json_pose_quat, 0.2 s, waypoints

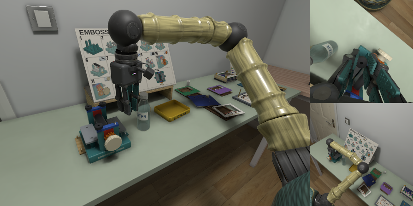R 609 -201 189, 1 0 -100, 33 94 0, 21. Base. Camera 395 201 458, 25 -83 -49, -95 -31 5
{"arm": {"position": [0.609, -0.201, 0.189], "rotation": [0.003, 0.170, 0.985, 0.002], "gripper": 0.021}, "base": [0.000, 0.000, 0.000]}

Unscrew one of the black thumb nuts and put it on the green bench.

{"arm": {"position": [0.574, -0.223, 0.169], "rotation": [0.001, 0.539, 0.842, 0.002], "gripper": 0.012}, "base": [0.001, 0.000, 0.001]}
